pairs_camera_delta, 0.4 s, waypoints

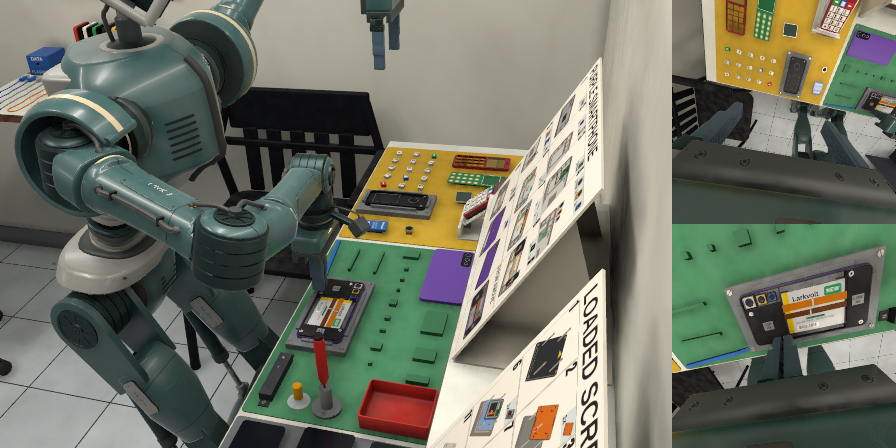R -28 98 1238, 5 85 52, -29 51 -81, 3. L 99 -330 1397, 7 86 51, -29 51 -81, 110. Base. Camera 759, -7 -86 -51

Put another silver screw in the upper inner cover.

R: position x=+1 y=+8 z=+4 rotation rx=-0.4 ry=+0.4 rz=-0.5 grip=-3 | base forward=+0 left=+0 turn_left=+0.0
